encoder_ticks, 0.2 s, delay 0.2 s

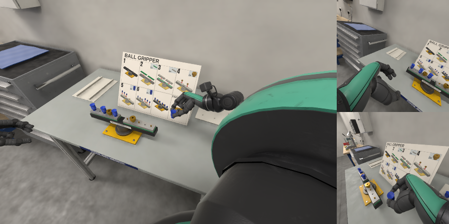R joints -46 35 41 133 68 -44 36, 358 -353 169, 37 59 -72, 88 -47 6, 7, tips 15 31 124, 16 61 125, 6 45 63, -10 43 56, -22 41 51. L joints 35 13 -6 78 61 -73 12, 587 93 183, -15 -75 -64, -98 20 0, 40, tips 15 -19 124, 24 -75 125, 7 -74 125, -10 -40 66, -22 -39 59. Torso joints 365. Base. Head -42 43. Camera 72 -55 567, 53 -49 -70, -67 -74 2
1527,2442,2517,3561,2825,1549,2456,7,15,31,124,16,61,125,6,45,63,-10,43,56,-22,41,51,2448,2193,1976,2939,2743,1221,2181,40,15,-19,124,24,-75,125,7,-74,125,-10,-40,66,-22,-39,59,365,0,0,2048,1570,2538

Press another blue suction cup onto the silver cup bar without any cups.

1800,2438,2218,3566,2388,1441,2809,0,17,48,118,19,44,119,6,45,63,-11,43,56,-21,41,51,2448,2193,1976,2938,2743,1221,2180,40,15,-20,124,24,-74,125,7,-74,125,-10,-40,66,-21,-39,59,365,0,0,2048,1572,2537
